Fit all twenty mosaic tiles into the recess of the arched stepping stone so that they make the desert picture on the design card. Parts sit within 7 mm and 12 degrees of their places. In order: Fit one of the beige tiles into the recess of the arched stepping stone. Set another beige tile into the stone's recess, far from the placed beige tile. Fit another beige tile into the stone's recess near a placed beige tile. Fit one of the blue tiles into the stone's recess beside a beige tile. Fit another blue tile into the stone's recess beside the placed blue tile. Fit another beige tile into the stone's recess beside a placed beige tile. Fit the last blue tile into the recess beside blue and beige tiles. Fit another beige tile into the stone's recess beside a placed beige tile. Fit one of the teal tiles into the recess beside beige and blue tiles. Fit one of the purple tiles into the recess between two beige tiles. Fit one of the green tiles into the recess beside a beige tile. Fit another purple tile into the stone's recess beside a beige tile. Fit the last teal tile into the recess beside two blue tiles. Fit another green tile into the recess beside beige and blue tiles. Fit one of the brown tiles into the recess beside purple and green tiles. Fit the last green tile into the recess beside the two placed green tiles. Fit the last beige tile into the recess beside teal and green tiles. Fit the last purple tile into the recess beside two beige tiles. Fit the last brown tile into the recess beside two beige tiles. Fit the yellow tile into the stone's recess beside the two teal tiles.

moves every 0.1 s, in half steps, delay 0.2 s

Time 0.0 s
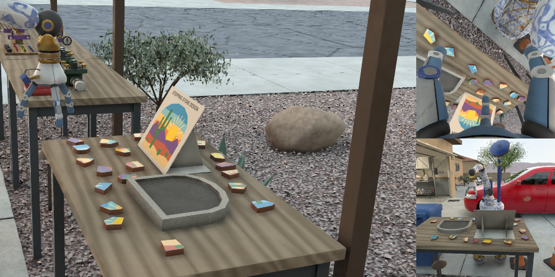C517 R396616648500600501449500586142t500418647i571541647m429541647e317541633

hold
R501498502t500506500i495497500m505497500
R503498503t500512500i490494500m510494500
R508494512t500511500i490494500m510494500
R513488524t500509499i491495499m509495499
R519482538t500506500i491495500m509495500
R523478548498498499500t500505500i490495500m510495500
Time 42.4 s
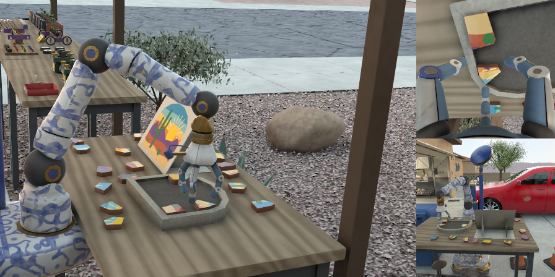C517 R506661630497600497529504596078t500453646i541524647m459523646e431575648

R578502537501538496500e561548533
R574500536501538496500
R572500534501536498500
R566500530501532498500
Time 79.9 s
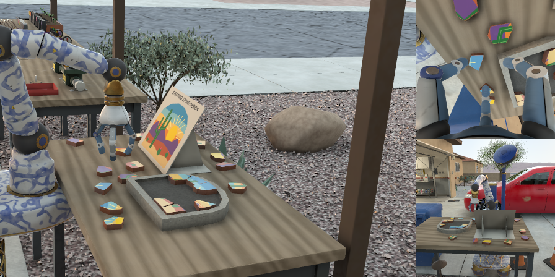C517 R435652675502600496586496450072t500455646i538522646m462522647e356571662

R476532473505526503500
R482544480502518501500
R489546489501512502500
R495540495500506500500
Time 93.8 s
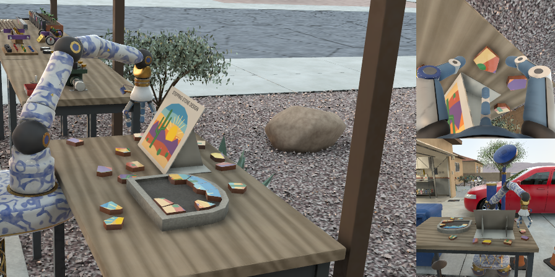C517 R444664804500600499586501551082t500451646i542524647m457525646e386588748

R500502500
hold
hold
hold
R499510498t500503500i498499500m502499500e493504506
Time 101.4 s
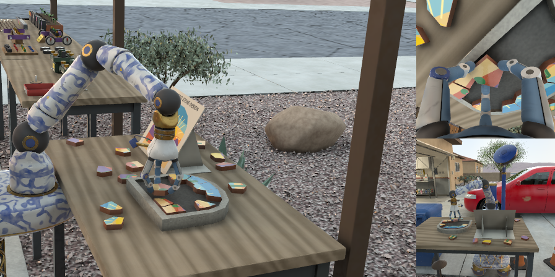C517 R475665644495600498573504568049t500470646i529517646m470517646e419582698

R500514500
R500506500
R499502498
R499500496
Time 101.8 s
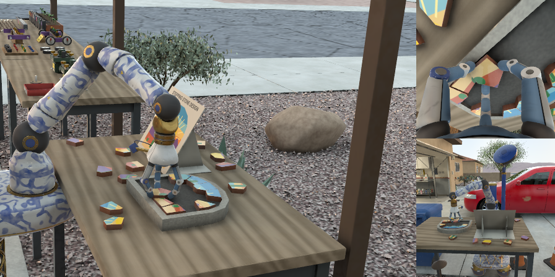C517 R475668644495600498573504568049t500470646i529517646m470517646e420583698

hold
R499498498t500515495m523489491
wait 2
Rt500508498i488494497m512494497
R500498500t500499500i499500500m500499500
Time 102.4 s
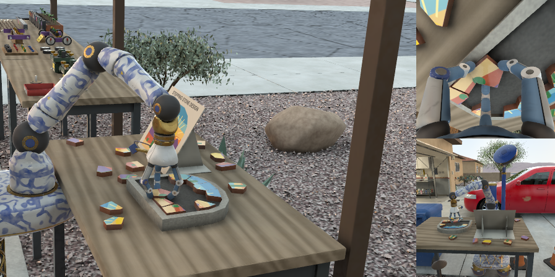C517 R475668643496600498573504568049t500470646i529517646m470517646e420583697

Ri501500500m499500500
R500496500t500499500i501501500m499501500
R500494500t500498500i501501500m499501500
R500490500t500497500i502501500m499501500
R498482501500498500500t500490500i507504500m493504500
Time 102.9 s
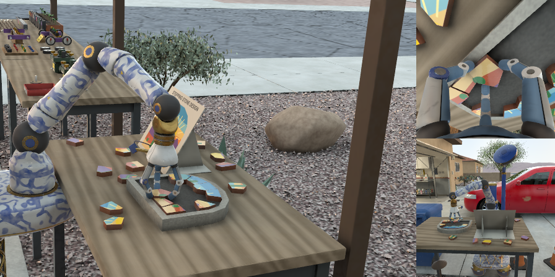C517 R475668643496600498573504568054t500468646i531518647m468518647e420583697

R496474499t500489500i507504500
R486474495500492500500
R475478492502486499500
R459484488502478499500
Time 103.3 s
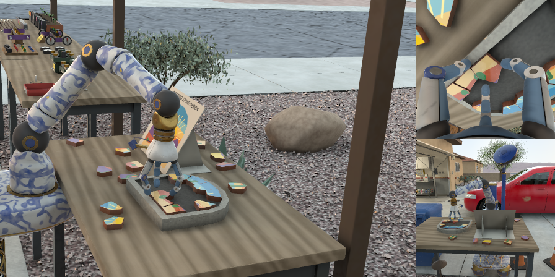C517 R474664643496600498572504569070t500458646i537522647m463522647e418581697

R448492485501472498500i501500500
R437496482501466498500e452472490
R430498480502464499500
R428500480502462499500
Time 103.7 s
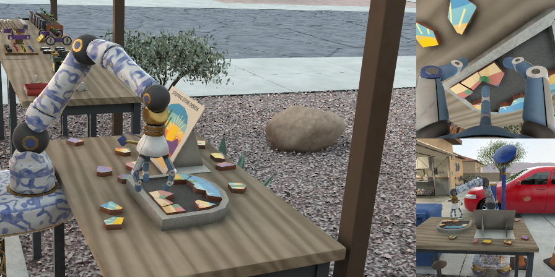C517 R465661640498600499559503581073t500456646i538522647m461522647e409575695

R428500480502462499500
R435502482502466499500
R444506484502470499500
R457512487500476500500
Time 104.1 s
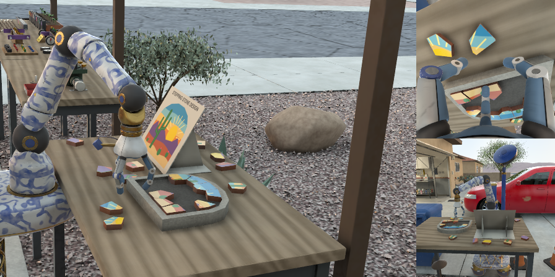C517 R450661636499600499535501594073t500456646i539522647m461522647e397570691

R469516492500484500500
R484514496500492500500
R495510497
hold
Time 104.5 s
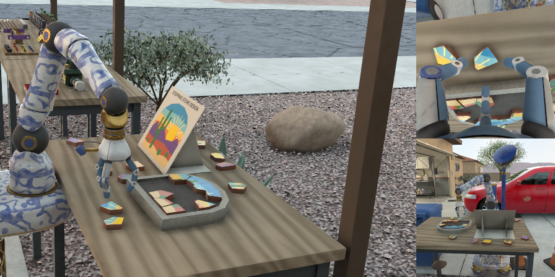C517 R442664633500600500520500598073t500456646i539522647m461522647e393568689

R500502500
hold
hold
hold
R500510500t500505500i496498500m504497500
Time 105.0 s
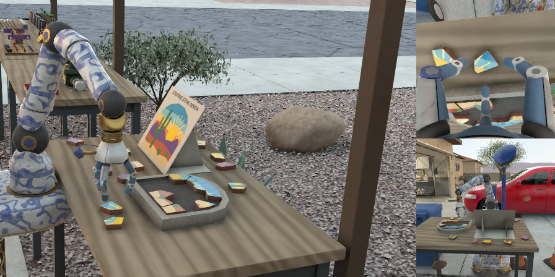C517 R442665633500600500520500598073t500456646i539522647m461522647e393569689

R498522501
R498532499500502500500i496498500m504498500
R499536498t500504500i496497500m504498500
R499536498499502498500t500504500i496497500m504498500
R500530500499502498500t500504500i495497500m504498500
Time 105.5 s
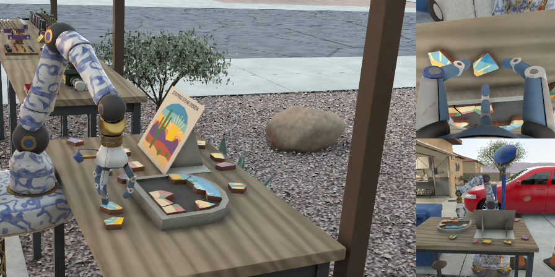C517 R442670633500600500521500598064t500460646i535520647m465520647e397570689

R498518501t500504500i495498500m504498500
R500510500t500504500i495498500m504498500
Rt500504500i495498500m504497500
Rt500504500i496497500m504497500
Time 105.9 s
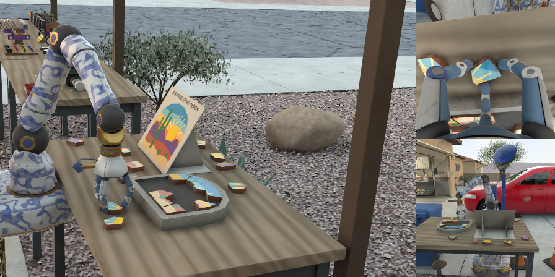C517 R442675633501600500522500598053t500466646i529517647m470518647e399571688

Rt500504500i496497500m504498500
Rt500504500i495497500m504498500
Rt500502500i496498499m504498499
Rt500508497i488493495m512493495
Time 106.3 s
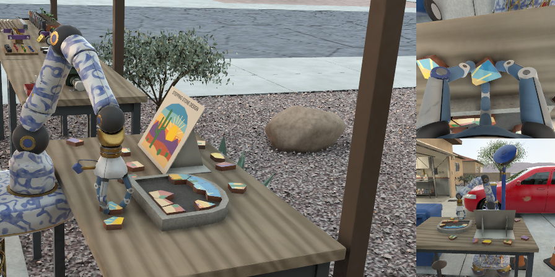C517 R442676633501600500522500598044t500470647i525514647m473515647e399571688

Rt500515494i481489490m520489491
Rt500517493i479488489m522487489
hold
R500496500
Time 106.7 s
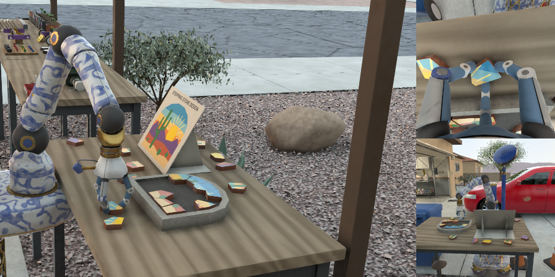C517 R442676633501600500522500598040t500472646i523513646m475514646e399571688

R500490500
R500478500
R502464499500502500500e486494508
R504450501500506500500
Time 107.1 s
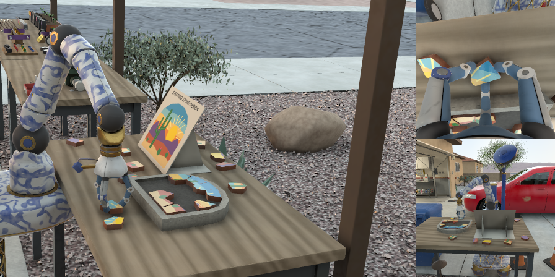C517 R442674633501600500522500598039t500472646i523513646m475514646e398570688

R511444501500512500500
R517452502502518499500
R523464500501524502500
R530476502501530502500
